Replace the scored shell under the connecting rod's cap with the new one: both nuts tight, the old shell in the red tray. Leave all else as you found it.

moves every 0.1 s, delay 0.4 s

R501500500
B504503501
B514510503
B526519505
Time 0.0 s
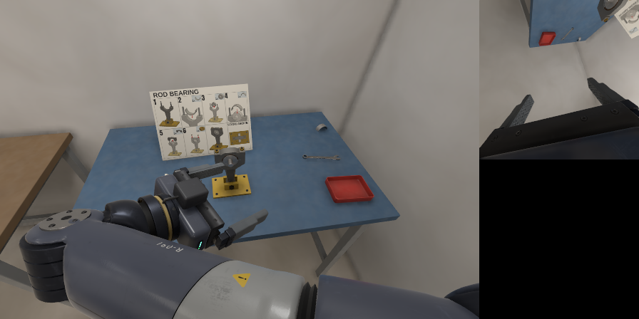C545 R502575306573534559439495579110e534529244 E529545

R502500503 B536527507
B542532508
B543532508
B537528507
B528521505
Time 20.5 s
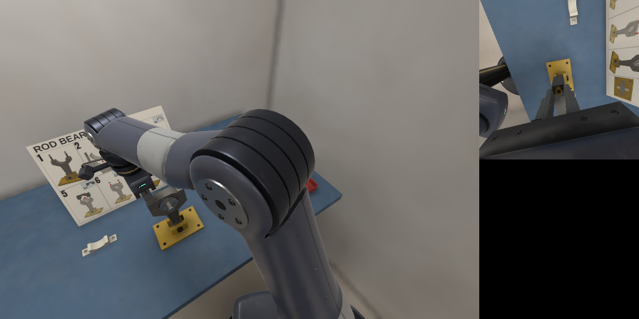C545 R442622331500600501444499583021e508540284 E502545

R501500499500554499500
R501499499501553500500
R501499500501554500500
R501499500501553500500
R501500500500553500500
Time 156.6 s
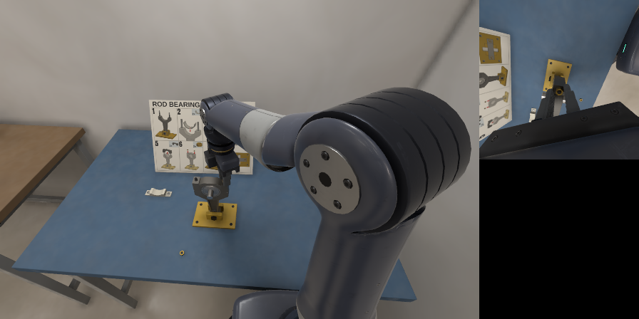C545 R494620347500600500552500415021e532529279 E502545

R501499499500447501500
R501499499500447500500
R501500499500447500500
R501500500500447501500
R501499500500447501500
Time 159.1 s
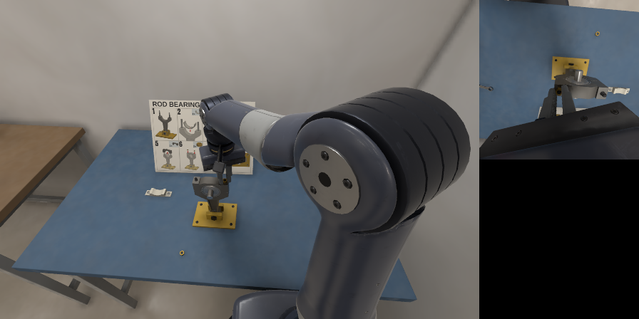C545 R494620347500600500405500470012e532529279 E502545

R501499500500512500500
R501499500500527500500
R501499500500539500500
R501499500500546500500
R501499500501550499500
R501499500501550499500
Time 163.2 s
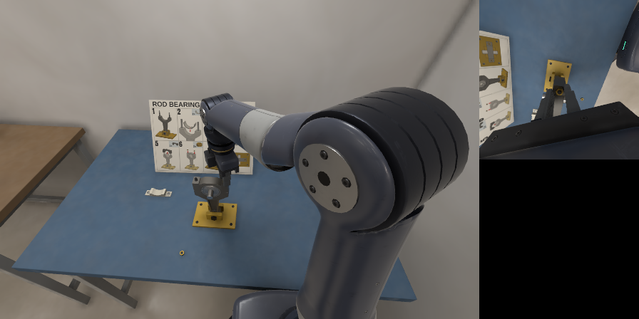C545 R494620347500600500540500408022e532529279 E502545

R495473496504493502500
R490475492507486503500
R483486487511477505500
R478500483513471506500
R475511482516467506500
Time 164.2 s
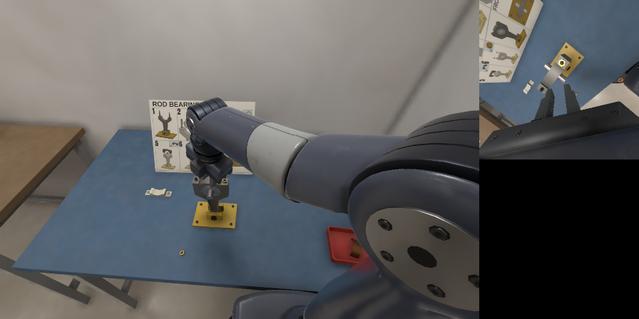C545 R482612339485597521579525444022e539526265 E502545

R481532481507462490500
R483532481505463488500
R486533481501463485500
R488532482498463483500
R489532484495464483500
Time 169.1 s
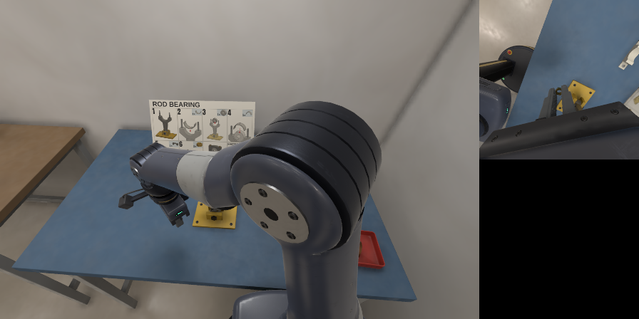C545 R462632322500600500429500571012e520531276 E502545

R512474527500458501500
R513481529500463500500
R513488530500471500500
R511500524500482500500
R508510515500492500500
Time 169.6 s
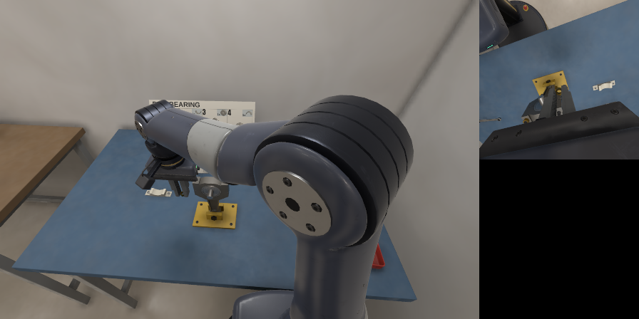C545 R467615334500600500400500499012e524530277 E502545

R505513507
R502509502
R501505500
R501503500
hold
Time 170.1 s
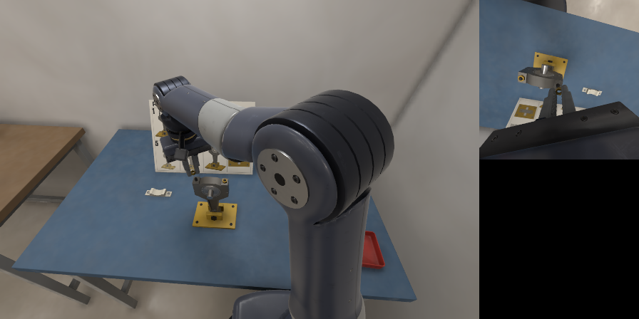C545 R472611347500600500410500456012e523532283 E502545

hold
R501500499
hold
hold
hold
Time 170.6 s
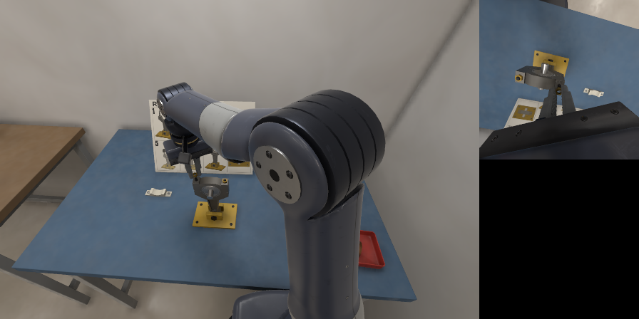C545 R473615348500600500411500455012e523533284 E502545

R501503499
R501507499
R501508499
R502507499
R502504499
R501502500
hold
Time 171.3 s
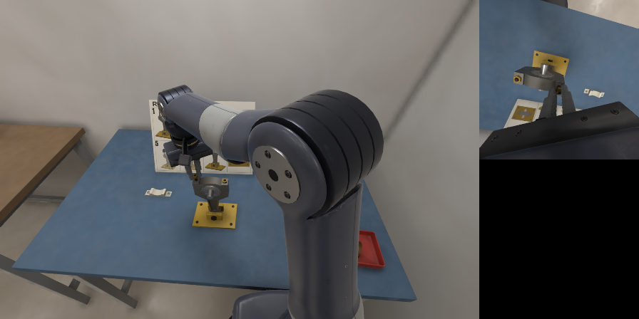C545 R473616348500600500410500455012e522533285 E502545

hold
R501501499500513500500
R501501499500528500500
R501500499500540500500
R501500499501549500500
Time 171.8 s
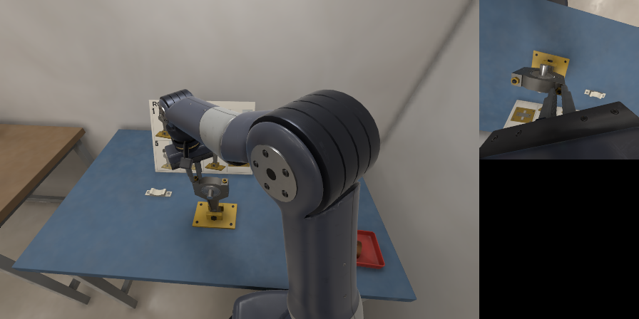C545 R473618348500600500410500455012e522533285 E502545

R501500499501553499500
R501500499500553499500
R501500500500553500500
R501500500500553500500
R501500500500554500500
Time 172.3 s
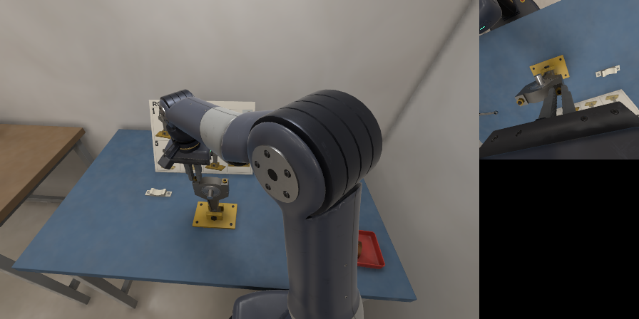C545 R473618348500600501402500520012e522533285 E502545

R501500500500553500500
R501500500500554499500
R501500500500554499500
R501500500501553500500
R501500500501553500500
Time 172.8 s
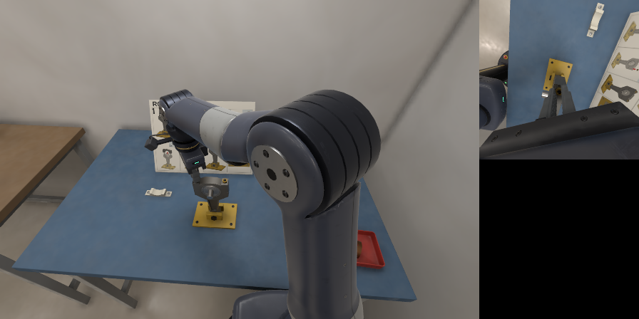C545 R472618348500600500463500593012e522533285 E502545

R501500500500553500500
R501500500500553500500
R501500500501553500500
R502500499501554500500
R502500499500553500500
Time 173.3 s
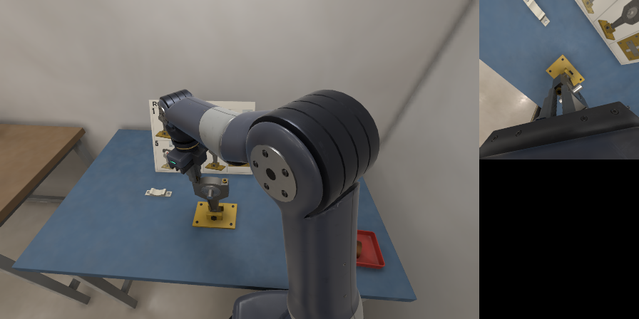C545 R472618348500600500558500581012e522533285 E502545

R502500499500554500500
R501500499500554499500
R501500499500553499500
R501500499500554500500
R501500499501553500500
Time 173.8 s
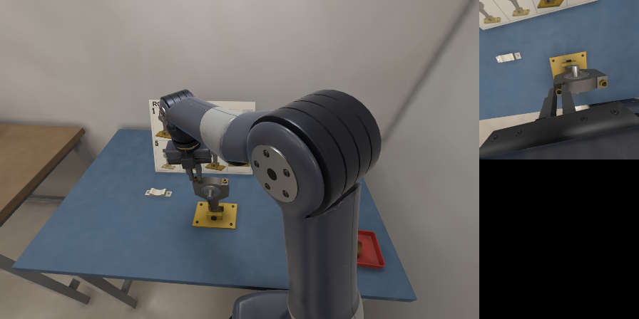C545 R473619348500600500600500495012e522533285 E502545

R501500499501553500500
R501500499500551500500
R501500499500542500500
R501500499500530500510
R501500499500517500509
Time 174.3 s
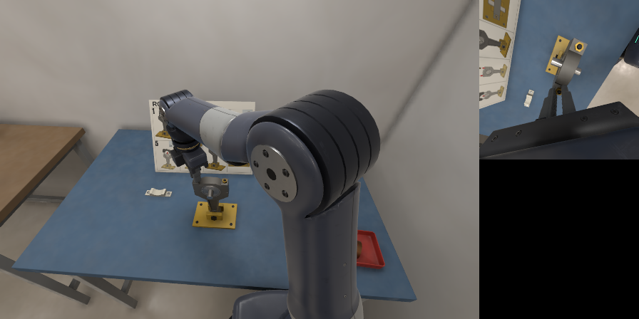C545 R473619348500600500550500413012e522533285 E502545

hold
hold
R501499500500497500500
R501499500500486500500
R501499500500473500500
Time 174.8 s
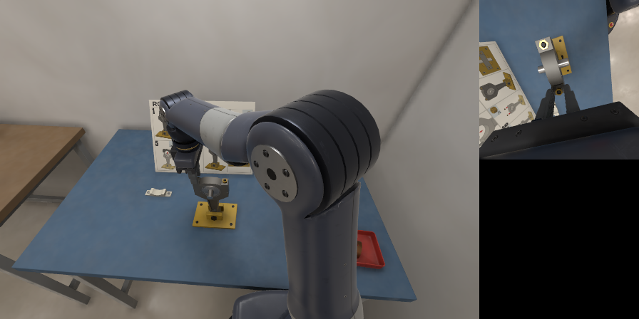C545 R473619348500600500494500400021e522533285 E502545

R501500499500461500500
R501500499500452501500
R501499499499448501500
R501499500499447500500
R501499500500446500500
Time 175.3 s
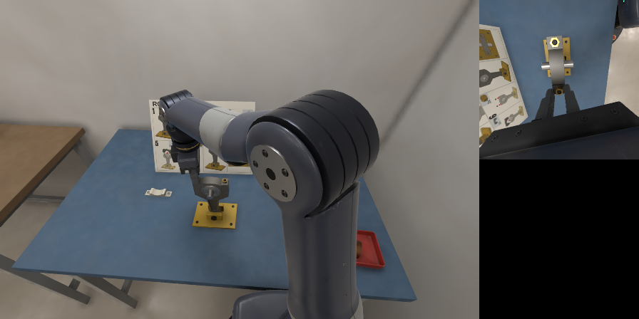C545 R473619348500600500522500402021e522533285 E502545

R501499499500447501500
R501499499500446501500
R501500500500447500500
R501500500499447500500
R501499499499446500500
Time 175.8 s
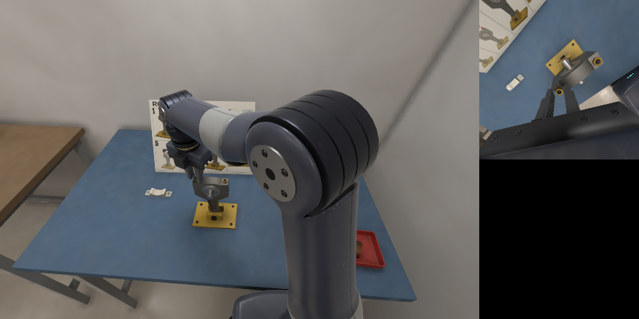C545 R473619348500600500593500463021e522533285 E502545

R502499499500447501500
R502499499500448501500
R501499500500447500500
R501499500500447500500
R501500499499448500500
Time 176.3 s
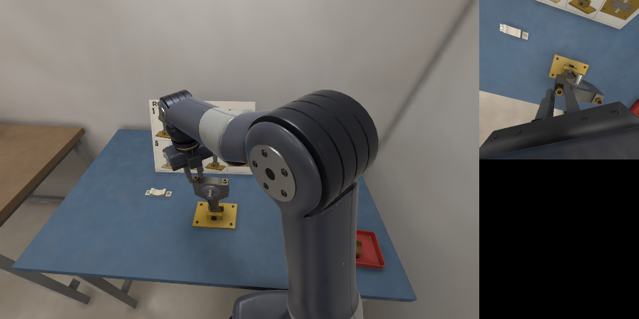C545 R473619348500600500581500559021e522533285 E502545

R501500499499447500500
R501499500500446501500
R501499500500447501500
R501499499500447500500
R501500499500446500500
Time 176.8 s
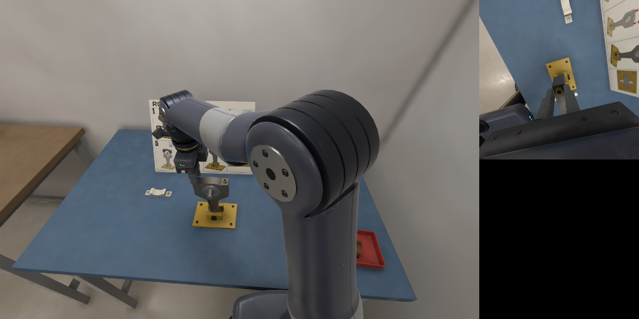C545 R473619348500600500496500600021e522533285 E502545

R501499499500446501500
R502499500499447501500
R502499500500447500500
R501500500500449500500
R501499499500457501500
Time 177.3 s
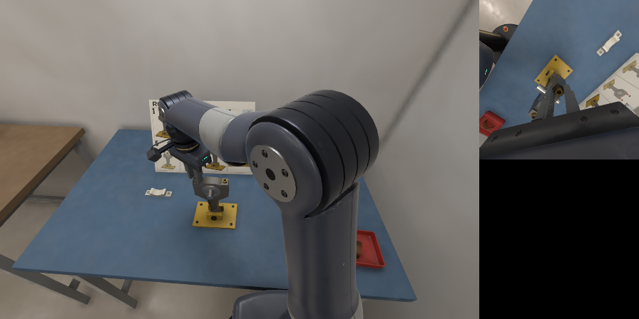C545 R473619348500600500414500550021e522533285 E502545

R501499499500470501488
R501499499500483500500
R501500499500493500500
hold
hold
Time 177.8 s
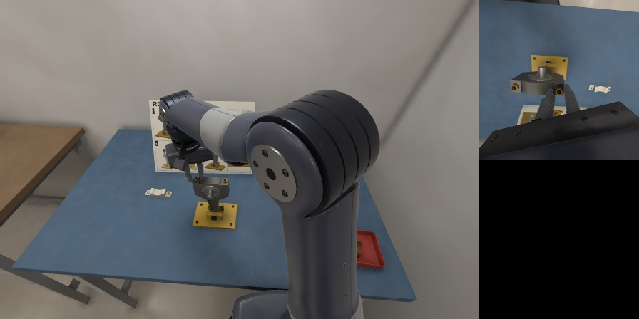C545 R473619348500600500406500465021e522533285 E502545

R501499500500513500496
R501499500500528500500
R501500500500541500500
R501500500500549500500
R501500500500553499500
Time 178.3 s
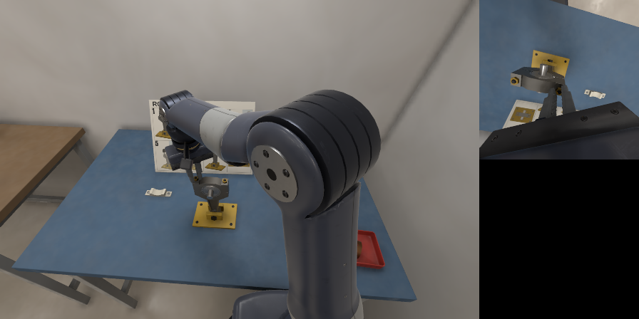C545 R473619348500600500410500457012e522533285 E502545

R501500500501554499500
R501500500501553499500
R501500500501554500500
R501500500500554500500
R501500500500553500500
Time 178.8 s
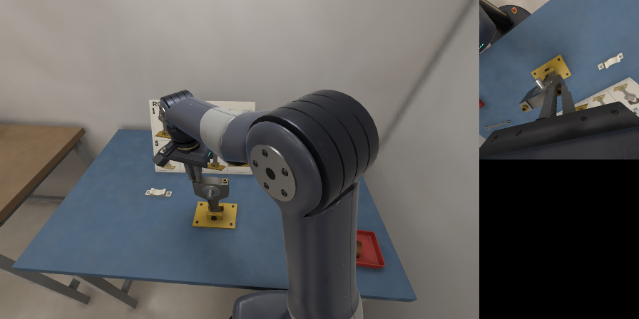C545 R473619348500600500408500538012e522533285 E502545

R501500499501553500500
R501499499501552499500
R501499499500554500500
R501499499500553500500
R501499499500553500500
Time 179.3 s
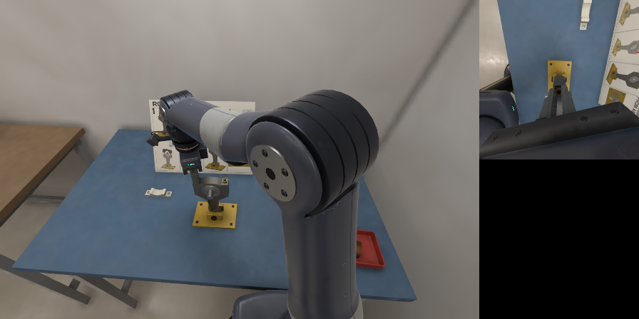C545 R473619348500600500482500598012e522533285 E502545

R501499499500553500500
R501499499500553500500
R501500499500553500500
R501500499501553500500
R501500499501553499500
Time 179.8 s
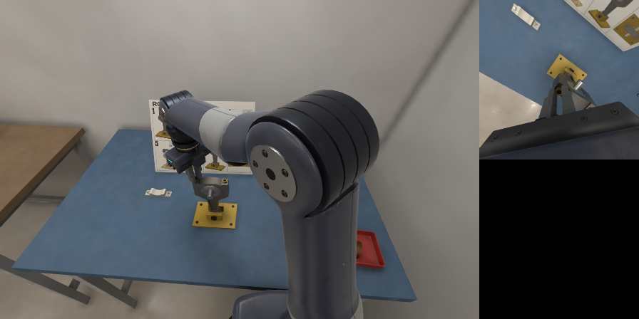C545 R473619348500600500573500568012e522533285 E502545

R501499499500554499500
R501499499500554500500
R501499499500554500500
R501499499500554500500
R501499499501554500500
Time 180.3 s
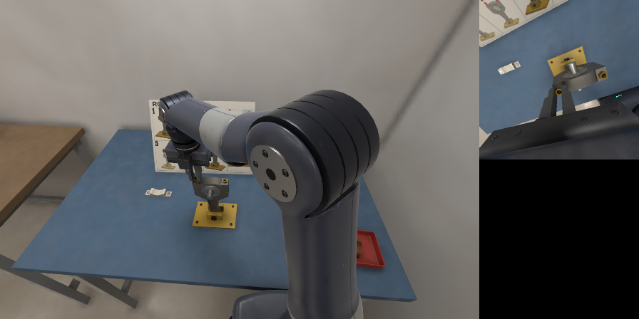C545 R473619348500600500597500476012e522533285 E502545

R501499499501552500500
R501499499500541500500
R501499499500531500510
R501499499500517500509
hold
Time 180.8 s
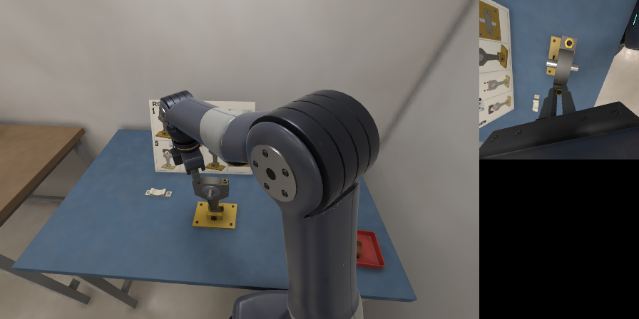C545 R473619348500600500532500405012e522533285 E502545

R501500500
R501500500500497500500
R501499500500486500500
R501499499500473500500
R501499499500461500500
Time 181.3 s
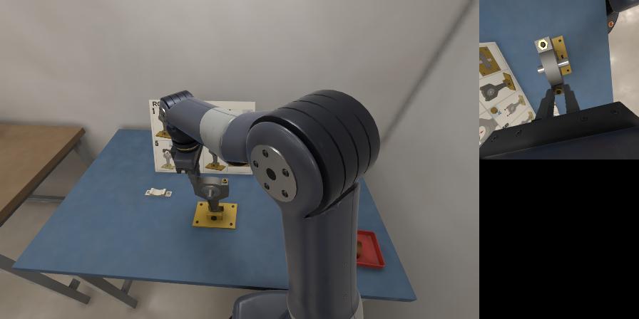C545 R473619348500600500494500400021e522533285 E502545

R501499499500451501500
R501499500500448501500
R502500500500448500500
R501500499499447500500
R501499499499446500500
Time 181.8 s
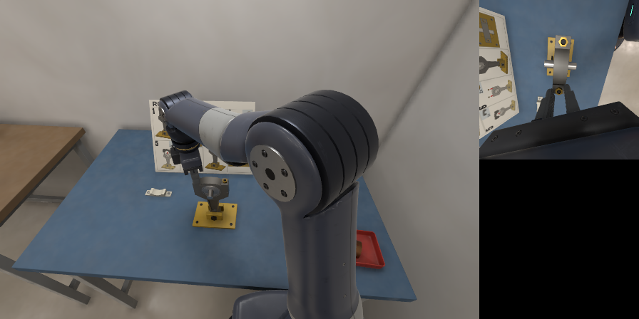C545 R473619348500600500540500408021e522533285 E502545

R501499500500446501500
R501499500500446501500
R501499499500448500500
R501500499499447500500
R502500499499446500500
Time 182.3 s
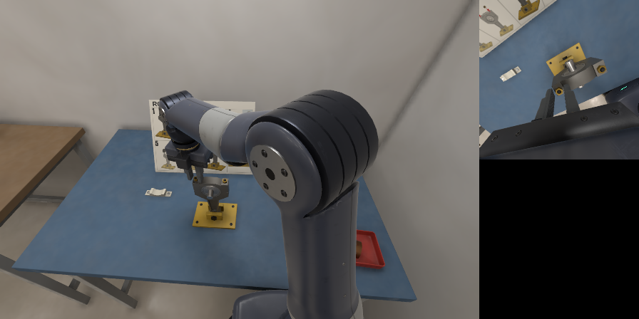C545 R473619348500600500599500483021e522533285 E502545

R502499500500447501500
R501499500500448501500
R501499499500447500500
R501500499500447500500
R501499499500447500500
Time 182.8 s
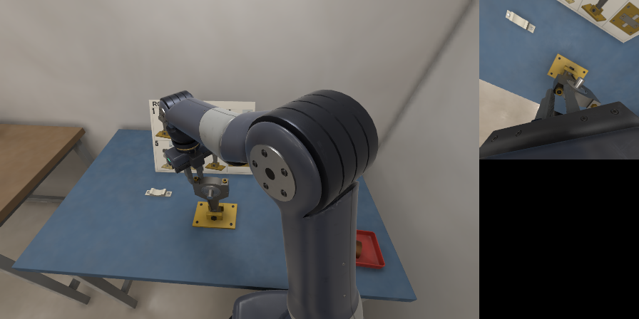C545 R473619348500600500568500574021e522533285 E502545

R501499500500447500500
R501499500499446501500
R501500499499447501500
R501500499500447500500
R501499499500447500500
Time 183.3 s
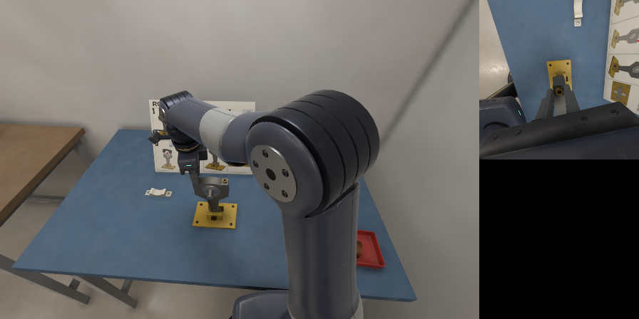C545 R473619348500600500476500597021e522533285 E502545

R501499500500446501500
R502499500500446501500
R502499499500448500500
R501499499500457500500
R501499500500470501488
